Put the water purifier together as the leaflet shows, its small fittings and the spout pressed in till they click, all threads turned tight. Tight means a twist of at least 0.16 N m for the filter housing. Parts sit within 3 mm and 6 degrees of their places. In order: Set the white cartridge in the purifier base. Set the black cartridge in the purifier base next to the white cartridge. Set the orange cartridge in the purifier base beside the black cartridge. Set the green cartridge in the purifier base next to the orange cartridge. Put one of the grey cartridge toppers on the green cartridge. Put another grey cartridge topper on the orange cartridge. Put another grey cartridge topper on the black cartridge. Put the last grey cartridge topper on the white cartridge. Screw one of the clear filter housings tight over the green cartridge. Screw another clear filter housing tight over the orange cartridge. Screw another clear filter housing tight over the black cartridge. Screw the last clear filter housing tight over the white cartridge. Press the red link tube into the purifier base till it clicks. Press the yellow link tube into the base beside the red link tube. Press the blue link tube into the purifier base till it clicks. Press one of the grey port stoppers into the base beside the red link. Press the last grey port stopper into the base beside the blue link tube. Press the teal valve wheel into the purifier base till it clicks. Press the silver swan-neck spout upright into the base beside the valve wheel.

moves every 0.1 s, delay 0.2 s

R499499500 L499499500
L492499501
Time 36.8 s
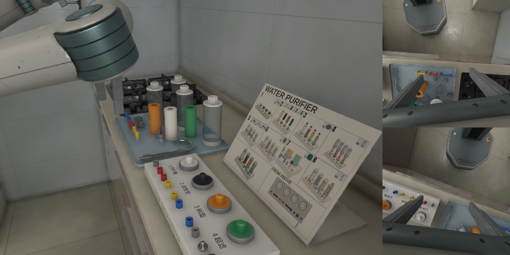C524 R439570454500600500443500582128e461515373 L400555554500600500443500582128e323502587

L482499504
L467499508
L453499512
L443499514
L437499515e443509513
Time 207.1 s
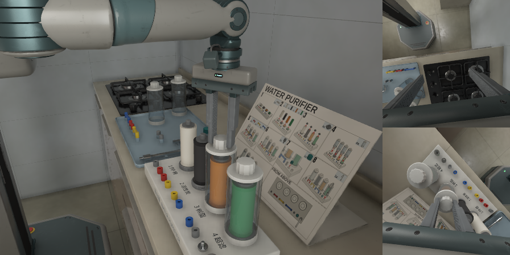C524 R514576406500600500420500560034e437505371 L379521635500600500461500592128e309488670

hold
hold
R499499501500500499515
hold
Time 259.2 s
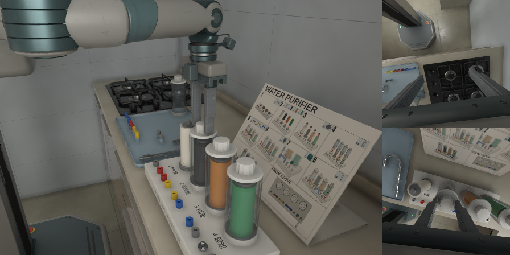C524 R504575430500600500550500413049e440506374 L379521635500600500461500592128e309488670

R495465528500492500500
R494475542499490500500e521489521
R491487555499489500500
R490494565500488500500
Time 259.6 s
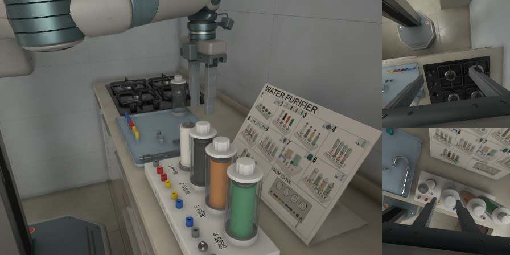C524 R503564437500600500556500417054e443503377 L378521635500600500461500592128e309488670

R489498569500488500500
R488501571500487500500
R488501572500487500500
R488501572501487500500
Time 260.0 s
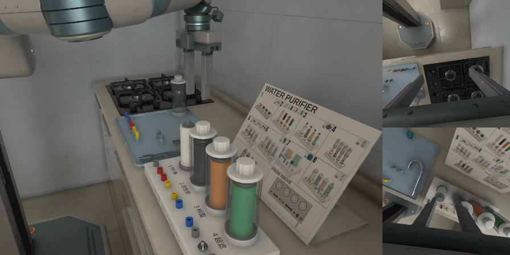C524 R500563461500600499568499427054e453502388 L378521635500600500461500592128e309488670

R489501572501487500500e532497551
R489501572501487500500e530496553
R488501572500487500500e529497557
R488501572500487500500e527497561
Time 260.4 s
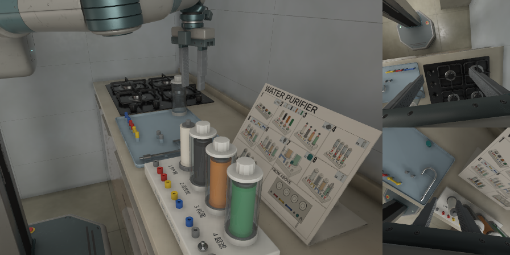C524 R497563481500600500577499436054e464501403 L378521635500600500461500592128e309488670

R488501572500487500500
R488502572501487500500
R489501571501487500500
R489501571501487500500
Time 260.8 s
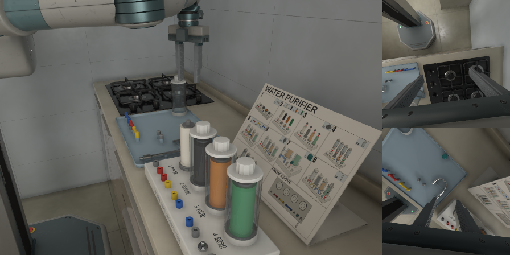C524 R494564505500600499585499448054e472500423 L378521636500600500461500592128e309488670

R489501571501487500500
R488502571501488500500
R488502571501488500500
R489501571500487500500
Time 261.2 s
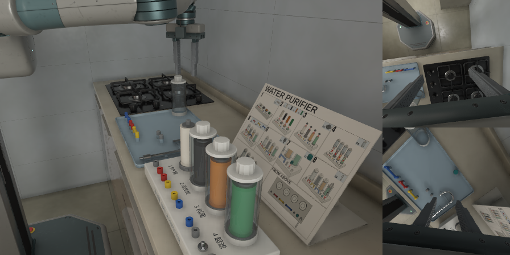C524 R490565530500600499592500462054e476500444 L378521636500600500461500592128e309488670

R489501571500487499500
R489501571501487499500
R489501571501487499500e490500572
R489501571501487500500e485498572
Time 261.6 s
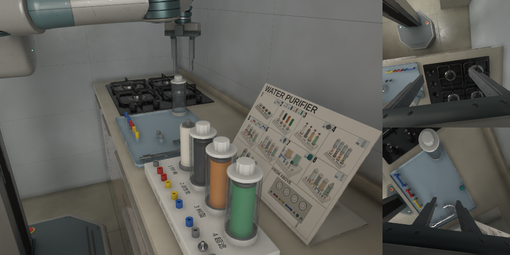C524 R487566553500600499597500475054e476501467 L378521636500600500461500592128e309488670

R489501571501487500500e481500575
R489502570501487499500
R489503568501488499500
R490507563501488499500
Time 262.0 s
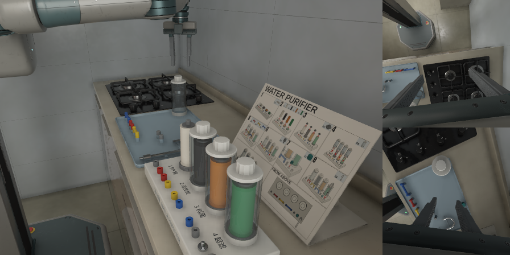C524 R484566574499600499599501488054e471501490 L378521636500600500461500592128e309487670

R491516551501489499500
R494525537501491499500
R496530522501494499500
R499529511501496499500
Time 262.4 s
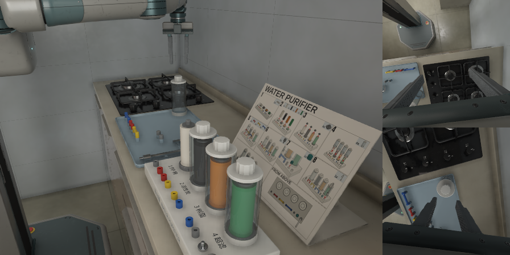C524 R481570592500600499600500500054e462503509 L378521636500600500461500592128e309487670

R499520504
R499511500500499500500
hold
hold
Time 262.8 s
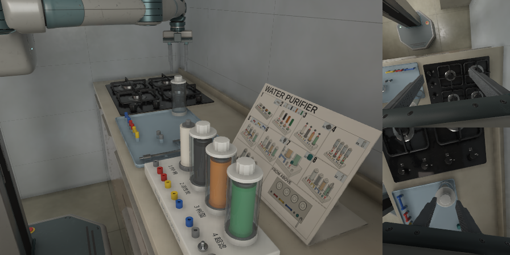C524 R481578595500600499600500504054e460508512 L378521636500600500461500592128e309487670

hold
hold
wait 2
R500498497
R500498496
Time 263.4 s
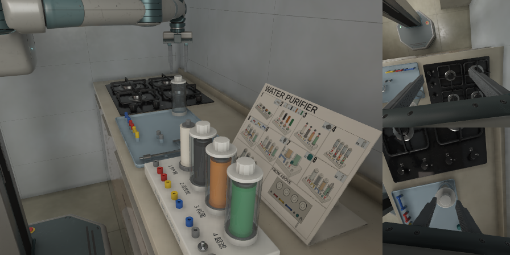C524 R481579595500600499600500504054e460508513 L378521636500600500461500592128e309487670

hold
hold
hold
hold
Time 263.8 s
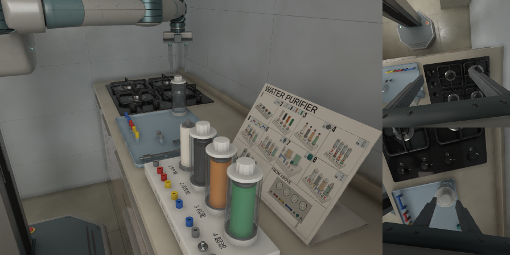C524 R481578595500600499600500504054e460508512 L378521636500600500461500592128e309487670

R497505499501500500500
R496511500
R496519500
R498522499
R499521499
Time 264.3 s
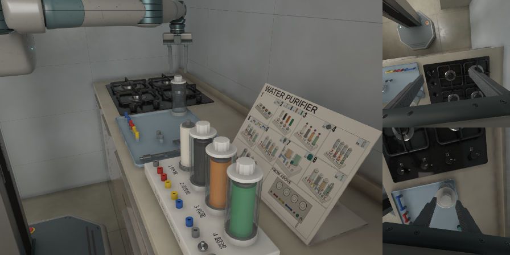C524 R481582595500600500600500504054e460509512 L378521636500600500461500592128e309487670

R499516499
R499510498
hold
hold
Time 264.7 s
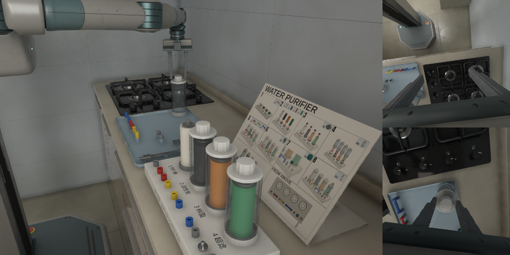C524 R481587595500600500600500504054e460513512 L378521636500600500461500592128e309487670

R499499499501500500460
R499499499501500500460
R499499499500500500461
hold
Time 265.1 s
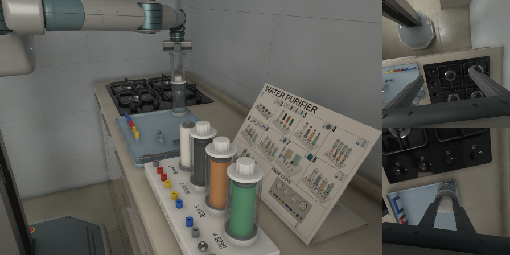C524 R481588595500600500600500504035e460513512 L378521636500600500461500592128e309487670

hold
hold
R499488498
R499475497501499500500
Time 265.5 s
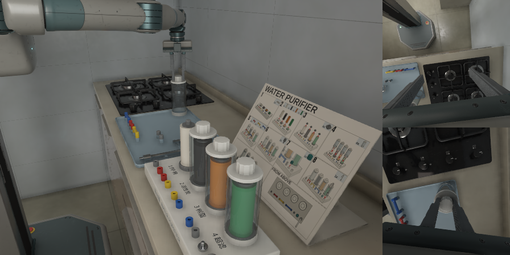C524 R481588595500600500600500504035e460513512 L378521636500600500461500592128e309487670

R500460493501493500500
R500451486500487500500
R502452473500482500500
R503457460500479500500
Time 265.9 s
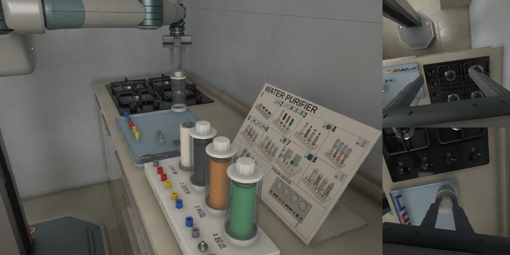C524 R481579594500600501600500509035e462508510 L378521636500600500461500592128e309487670

R504466449500477500500
R505472441500476500500
R505475438500476500500
R504477437499476501500
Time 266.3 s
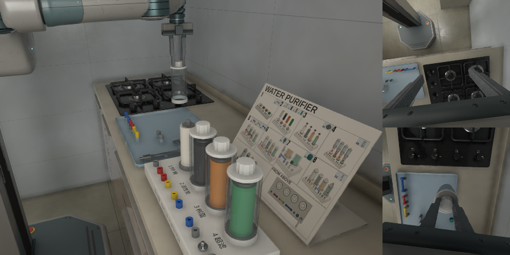C524 R482567580501600501594499533035e469501495 L378521636500600500461500592128e309487670

R504478437499476501500
R505478437499476501500
R505479436500476500500
R505478436500476500500
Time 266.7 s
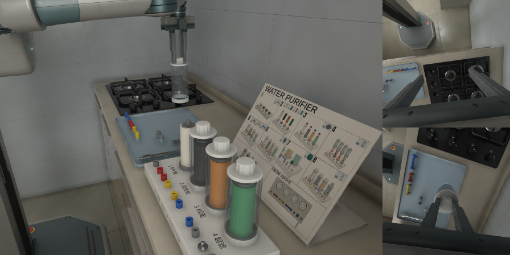C524 R484560561500600501582499557035e475497475 L378521636500600500461500592128e308487670

R505478436499476500500
R505478437499476500500
R505478437499476500500
R505478437500476501500
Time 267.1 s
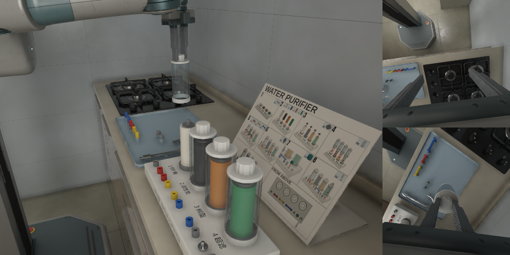C524 R486552539501600501562499578035e476495456 L378521636500600500461500592128e308487670

R505478437500476501500
R505478436499476500500
R505478437499476500500
R505478437499476500500
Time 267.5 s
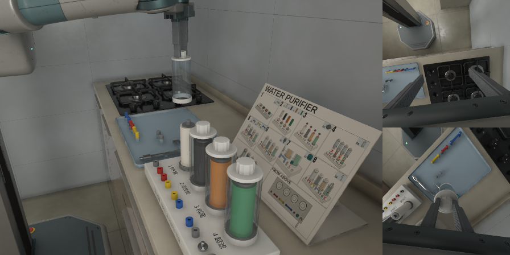C524 R488546522500600501542499591035e475493438 L378521636500600500461500592128e308487670

R505479437500476500500
R505479437500476500500e483495450
R505478437500476500500e480490450
R505478437499476500500e478485453
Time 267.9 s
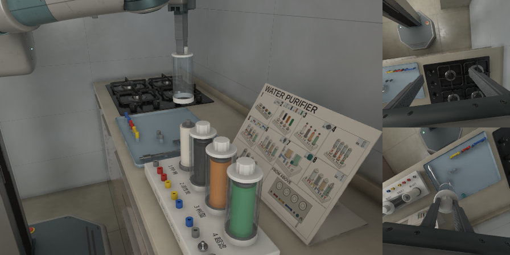C524 R490540502500600501517499599035e470492421 L378521636500600500461500592128e308488670

R505478438499476500500e477488454
R504478438500476500500e477493457
R504478438500476500500e474493456
R505479438500476500500e474492460
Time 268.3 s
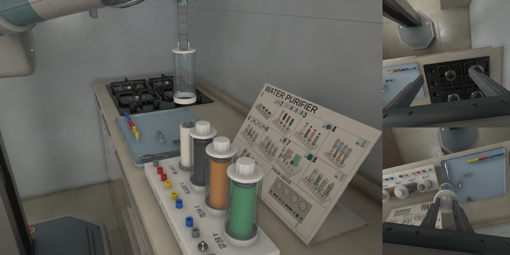C524 R491533482500600501490499600035e463488405 L378521636500600500461500592128e309488670

R505482440499477500500e474495462
R504487444499478500500
R503499454499480500500
R502512465500483500500
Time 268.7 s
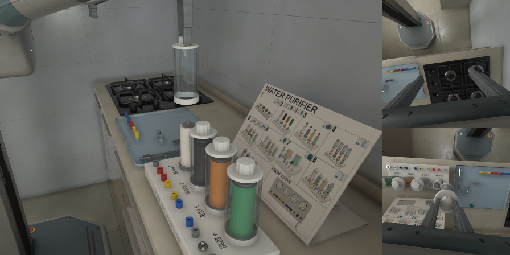C524 R493527461500600501462499593035e455487392 L378521635500600500461500592128e309488670

R501521478500488500500
R500524488
R499518494
R499510498
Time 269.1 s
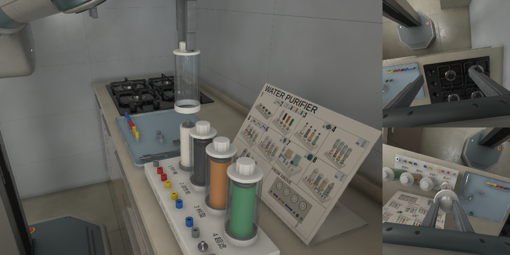C524 R494533454500600501451499587035e450491386 L378521635500600500461500592128e309488670

hold
hold
hold
hold
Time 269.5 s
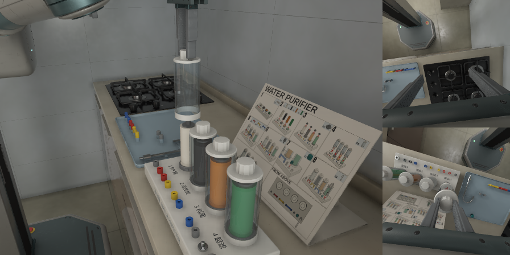C524 R494535454500600501451499587035e450492385 L378521635500600500461500592128e309488670

hold
R498498501
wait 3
R499499500
hold
hold
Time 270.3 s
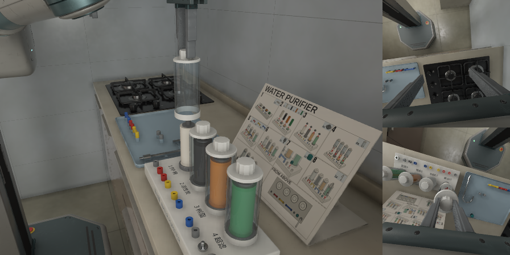C524 R494535454500600501451499587035e450492385 L378521635500600500461500592128e309488670

R500504500500500499500
R501509500499500499500
R501519500
R500528500
R499539500
R499547499e497515494
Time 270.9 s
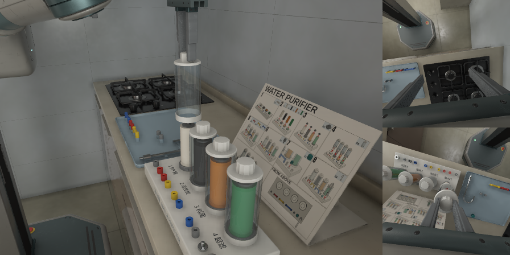C524 R495540455500600500451500587035e450494385 L378521635500600500461500592128e309488670

R499552499e498515496
R499553499
R499551500
R499547500
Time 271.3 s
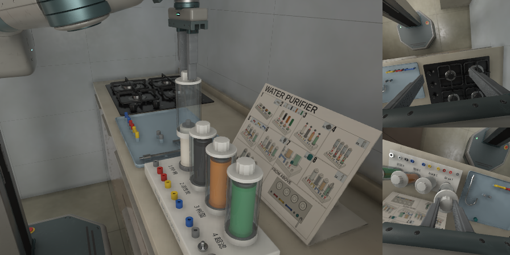C524 R495554454500600499451501587035e449499383 L378521635500600500461500592128e309488670

R499539499
R498532499
R498524499
R498517500
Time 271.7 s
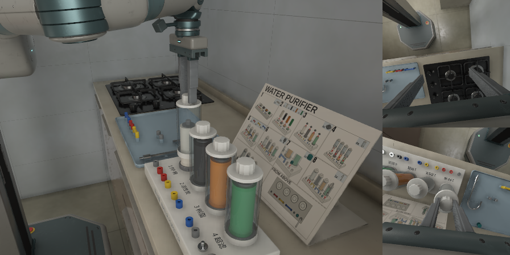C524 R495569454500600500451501587035e449504383 L378521635500600500461500592128e309488670

R499510500
R499504500500503500500
R500501500501522500500
R500501500501545499500e499499499
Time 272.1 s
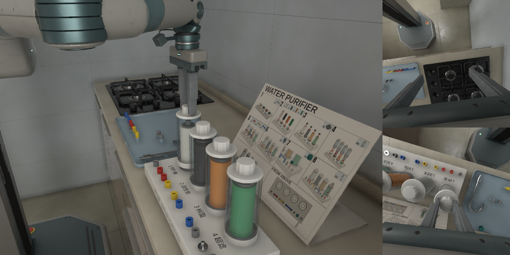C524 R495575454500600499451501587035e449505383 L378521635500600500461500592128e309488670

R500501500501563499500
R500501500501571499500
R500501500501574499500
R500501500501575499500e500500501
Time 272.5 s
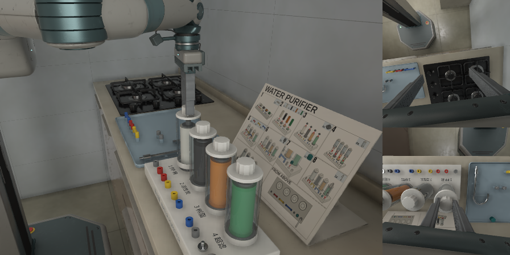C524 R495575454500600499504501600035e449505383 L378521635500600500461500592128e309488670

R500501500501576499500
R500501499501576499500
R500501499500576499500
R499501499500576499500e499500500
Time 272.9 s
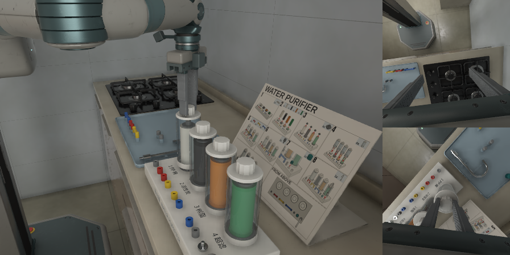C524 R495575454499600500576501565035e449505383 L378521635500600500461500592128e309488670

R499501499500576499500
R499501499500576499500
R499501499500576499500
R499501499500576499500e501499501 Le501501500
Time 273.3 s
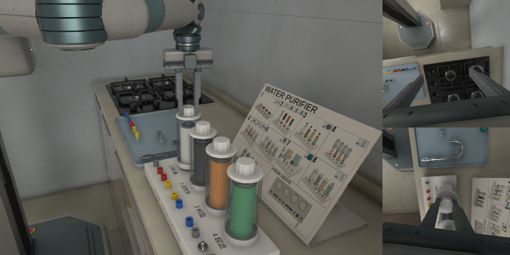C524 R495575454499600500600501499035e449505383 L378521635500600500461500592128e309487670

R499501499500576499500
R499501499499576499500
R499501499499576499500
R499501499499576499500e501498502
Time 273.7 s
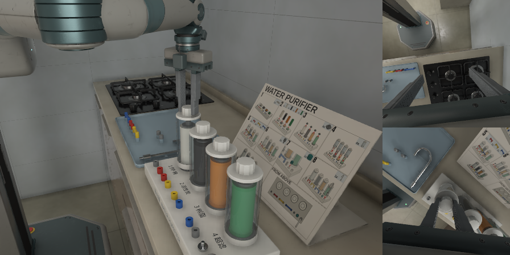C524 R495575454500600501567501426035e449505382 L378521635500600500461500592128e309488670

R499501499499575499500
R499501499499575500500
R499501499499576500500
R499501500499576500500
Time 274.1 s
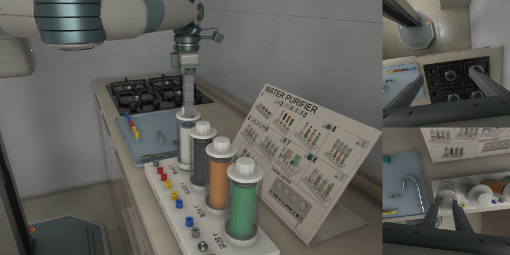C524 R495575454500600501481501402035e449505382 L378521635500600500461500592128e309488670

R499501500500576500500
R499501500500576500500e502500503
R499501500500576500500
R499501500500572500500
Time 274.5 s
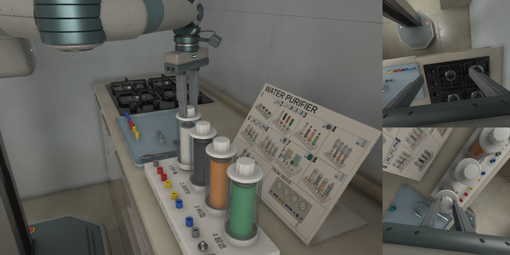C524 R495575454501600500415501447035e449506382 L378521635500600500461500592128e309488670

R499501500500553500500
hold
hold
hold
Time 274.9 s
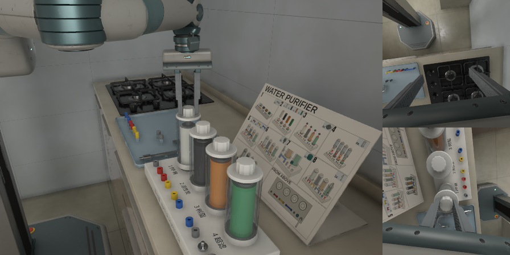C524 R495575454501600500400501508035e449506382 L378521635500600500461500592128e308487670

hold
R499501500500501500500
hold
hold
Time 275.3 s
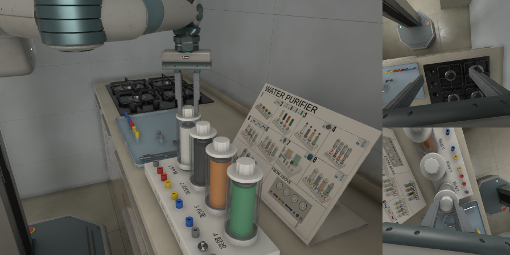C524 R495575454501600500401501512035e449506382 L378521635500600500461500592128e308487670

R499500500500500500515
R499498500500496500500
R499498500500478500500
R499497500500457500500e501496502 Le500500500
R499498499500440500500
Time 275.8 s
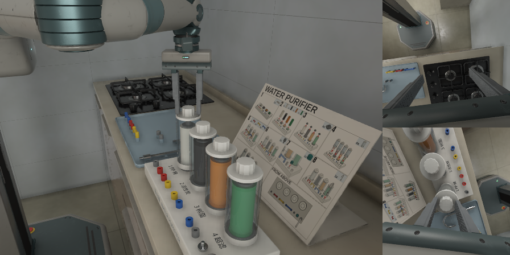C524 R495576454500600500400501509050e449506382 L378521635500600500461500592128e308487670

R499498499500431500500
R499498499500428500500
R499499500499427500500
R499500500499427500500e501499502
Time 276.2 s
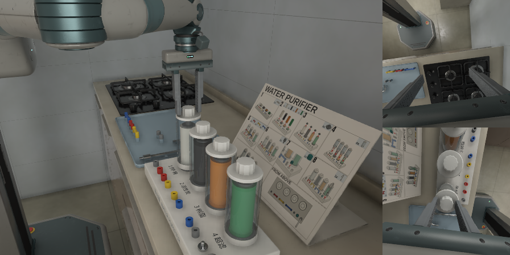C524 R495575454500600500419500441050e449505382 L378521635500600500461500592128e308487670

R499500500500427500500
R499499500500427500500
R499499499500427500500
R499499499500427500500e500499501
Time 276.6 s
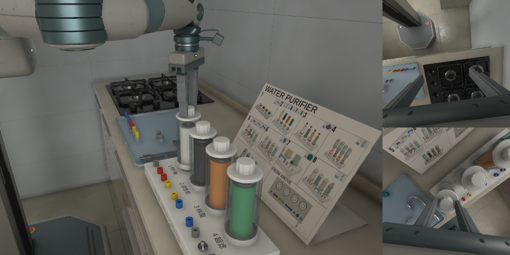C524 R495575454500600500476500403050e449505382 L378521635500600500461500592128e308487670

R499499499500427500500
R499499500500428500500
R499499500500428500500
R499499500500427500500
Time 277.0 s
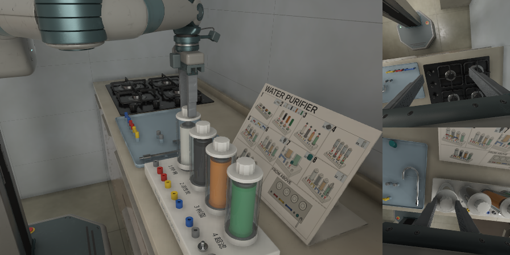C524 R495575454500600500553500415050e449505382 L378521635500600500461500592128e308487670

R499499500500427500500e501499502
R499499499499427500500 Le502502501
R499499499499427500500
R499499500500427500500
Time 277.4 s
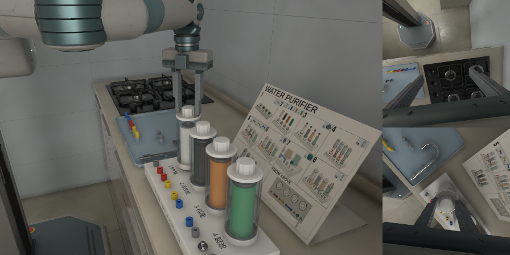C524 R495575454500600500598500479050e449505382 L378521635500600500461500592128e308487670

R499499500500427500500e501499502
R499499500500427500500
R499500499500427500500
R499500499500427500500
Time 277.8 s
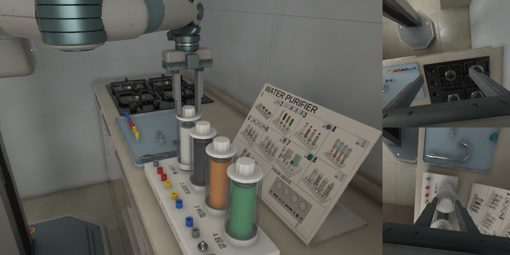C524 R495575454500600500583500556050e449505382 L378521635500600500461500592128e309487670

R499499499499427500500e502499502 Le502501500
R499499500499427500500
R499499500499427500500
R499499500500428500500
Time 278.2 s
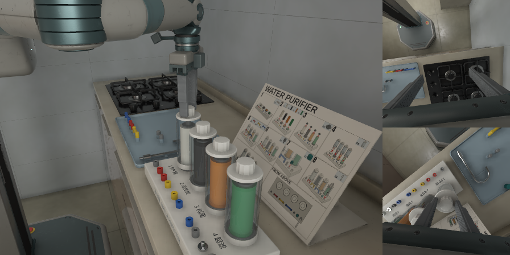C524 R495575454500600500518500598050e449505382 L378521635500600500461500592128e309488670

R499499499500431500500
R499499499500450500500e501499502
R499499499500471500500
R499499500
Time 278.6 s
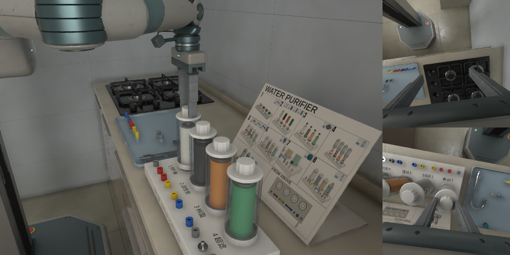C524 R495575454500600500444500583050e449506382 L378521635500600500461500592128e309488670

R499499500500496500460
R499499500500499500460
R499499500500500500465
hold
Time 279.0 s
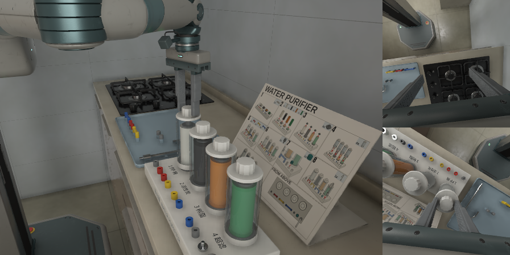C524 R495575454500600500431500572035e449505382 L378521635500600500461500592128e309488670

R499499500500504500500
R499499500500522500500
R499499499500544500500
R499500499500561500500
R499500499500569500500e501498501 Le502500500
